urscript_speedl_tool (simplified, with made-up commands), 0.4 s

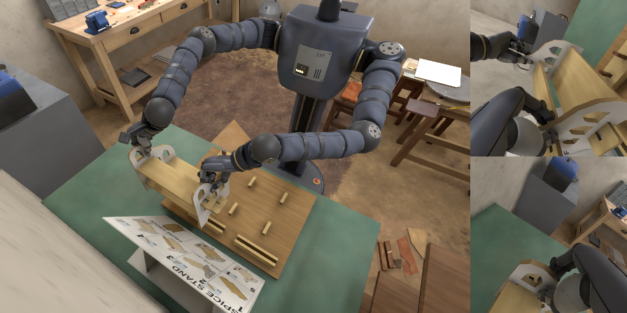R -299 579 500, -6 100 -6, -82 -2 58, 2, tips 15 36 124, 24 53 125, 6 53 126, -10 41 58, -20 38 54. L -79 593 370, -34 86 -37, 84 10 -54, 2, tips 15 -39 124, 24 -55 125, 7 -57 125, -10 -42 57, -21 -38 54. Base. Camera 1653, -1 77 63, 100 1 0

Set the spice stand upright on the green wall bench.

right: speedl(in_tool([0.000, 0.002, -0.001, 0.00, 0.00, 0.00]), a=5)
right: rq_move(255)
right: set_thumb([0.000, 0.000, 0.000])
right: set_index([0.000, 0.000, 0.000])
right: set_middle([0.000, 0.000, 0.000])
right: set_ring([0.000, 0.000, 0.000])
right: set_little([0.000, 0.000, 0.000])
left: speedl(in_tool([0.000, -0.002, 0.000, 0.00, 0.00, 0.00]), a=5)
left: rq_move(255)
left: set_thumb([0.000, 0.000, 0.000])
left: set_index([0.000, 0.000, 0.000])
left: set_middle([0.000, 0.000, 0.000])
left: set_ring([0.000, 0.000, 0.000])
left: set_little([0.000, 0.000, 0.000])
set_base([0.016, -0.001, -0.214])
